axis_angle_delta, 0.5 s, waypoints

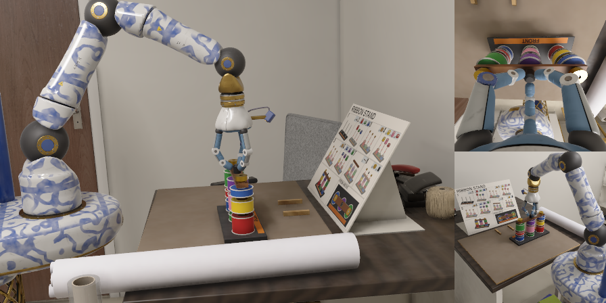R 502 -138 166, 2 1 -100, -72 -69 -2, 19, tips 0 -19 144, 14 9 144, -16 8 144. Base. Camera 68 -1286 449, 33 92 -20, 94 -35 -5

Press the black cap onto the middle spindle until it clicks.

position: -1.0 0.3 5.8; gripper: 4.9; thumb: 0.0 -1.6 0.2; index: 1.6 0.9 0.2; middle: -1.4 0.9 0.2
base: 0.0 0.0 0.0
